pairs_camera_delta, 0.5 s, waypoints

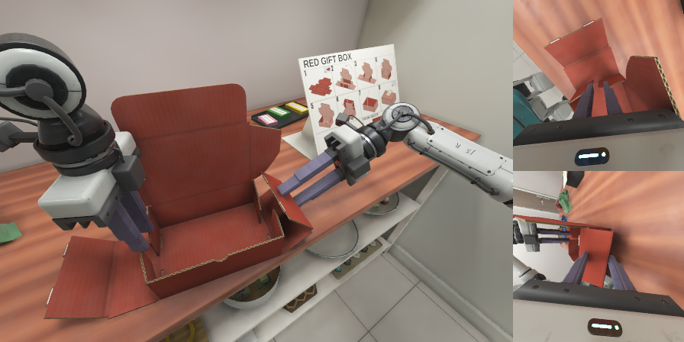R 71 53 443, -81 58 9, 47 55 69, 51. L -196 110 359, 0 75 67, -10 -66 74, 24. Base. Camera 394, 0 -77 -64

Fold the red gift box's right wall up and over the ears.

R: position x=-16 y=-4 z=-8 rotation rx=+1.6 ry=+2.4 rz=-2.9 grip=-1 | L: position x=+0 y=+15 z=+7 rotation rx=-2.1 ry=+0.5 rz=-0.2 grip=-1 | base forward=+0 left=+0 turn_left=+0.0
